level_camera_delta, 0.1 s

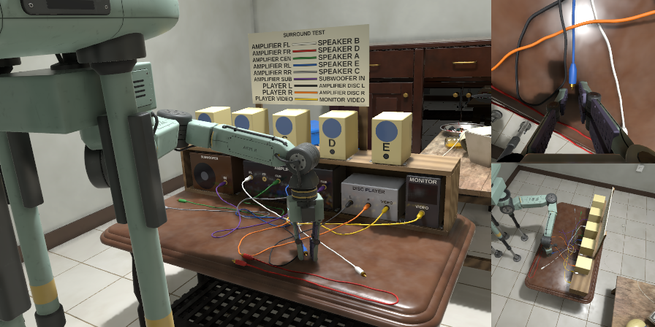R 116 543 1022, 0 100 -4, 100 0 5, 19. Base. Camera 562, -2 28 96, 100 8 0

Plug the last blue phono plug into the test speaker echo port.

R499500516500500500500 B500500500
